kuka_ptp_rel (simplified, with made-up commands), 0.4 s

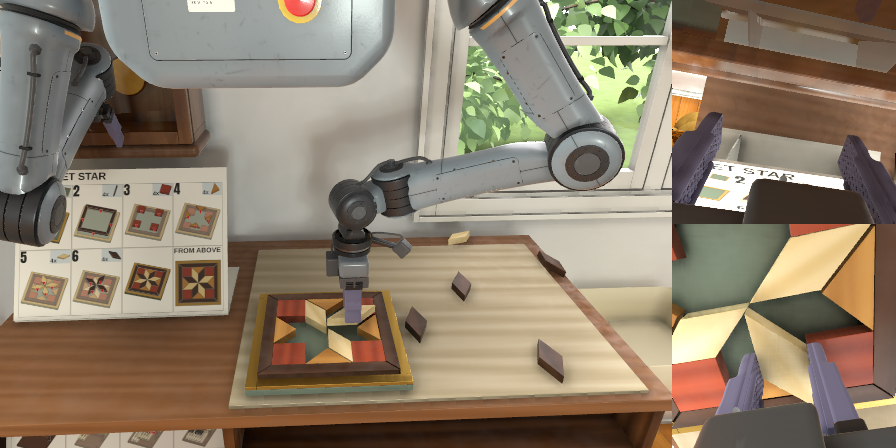R joints -10 44 -66 122 -29 -76 11, 82 -132 66, 0 -1 -100, 100 1 0, 37. L joints -18 14 8 144 83 -105 -77, 336 381 323, 56 0 -83, 0 -100 0, 94. Torso joints 566. Base. Camera -678 -65 595, 90 -5 -42, -5 -100 0

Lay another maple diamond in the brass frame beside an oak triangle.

R: PTP_REL {A1 2.09, A2 0.04, A3 -2.80, A4 -1.76, A5 2.18, A6 1.29, A7 0.16}
R: GRIP(29.3)
